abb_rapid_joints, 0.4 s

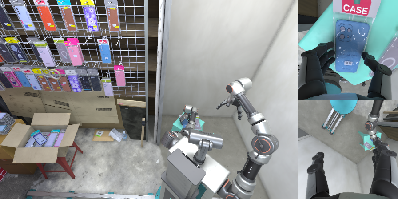R joints 154 -2 -98 61 153 -111 -19, 408 40 1165, 0 0 -100, 0 100 0, 126, tips 0 -75 145, 23 74 147, 0 74 147, -23 74 147. L joints 51 -1 39 51 -29 -93 116, 641 479 465, 0 0 -100, 82 -57 1, 70, tips 0 45 145, 23 -43 147, 0 -43 147, -23 -43 147. Torso joints 404. Base. Camera -520 -161 1995, 49 54 -68, 74 -67 0
T_ROB_R: MoveAbsJ [154.4,-2.1,-98.3,61.0,153.1,-110.7,-19.3], vmax, fine, tool0;
T_ROB_R: g_MoveTo 126.1;
T_ROB_R: Set_thumb [0.0,-75.3,145.1];
T_ROB_R: Set_index [23.0,73.6,146.7];
T_ROB_R: Set_middle [0.0,73.6,146.7];
T_ROB_R: Set_ring [-23.0,73.6,146.7];
T_ROB_L: MoveAbsJ [50.7,-0.6,39.0,50.8,-29.2,-93.5,116.2], vmax, fine, tool0;
T_ROB_L: g_MoveTo 69.9;
T_ROB_L: Set_thumb [0.0,44.9,144.8];
T_ROB_L: Set_index [23.0,-43.1,146.5];
T_ROB_L: Set_middle [0.0,-42.7,146.6];
T_ROB_L: Set_ring [-23.0,-43.0,146.6];
Set_torso [404.3];
Set_base [0.0,0.0,0.0];

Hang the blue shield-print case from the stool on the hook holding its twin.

T_ROB_R: MoveAbsJ [154.4,-2.1,-98.3,60.9,153.1,-110.7,-19.3], vmax, fine, tool0;
T_ROB_L: MoveAbsJ [48.2,0.7,43.0,57.0,-30.4,-95.9,120.4], vmax, fine, tool0;
T_ROB_L: g_MoveTo 69.8;
T_ROB_L: Set_thumb [0.0,45.1,144.8];
T_ROB_L: Set_index [23.0,-42.8,146.5];
T_ROB_L: Set_middle [0.0,-42.8,146.6];
T_ROB_L: Set_ring [-23.0,-42.7,146.6];
Set_base [-0.1,0.1,0.0];
